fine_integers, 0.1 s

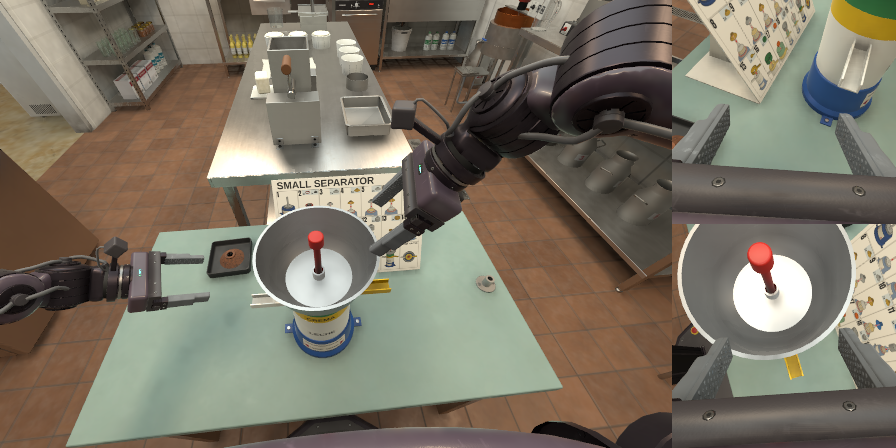R 398 -98 413, 12 52 -85, 98 -22 0, 90. L 449 260 211, 29 -81 -50, -94 -33 0, 90. Base. Camera 133 -5 718, 66 -6 -75, -9 -100 0
39811,-9822,41281,-21285,-17105,-6123,9044,44885,25993,21054,18921,-13352,10860,8993,0,0,0

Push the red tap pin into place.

40019,-14734,39467,-21392,-16729,-6488,9044,44883,25957,21070,18928,-13359,10854,8993,10,4,2
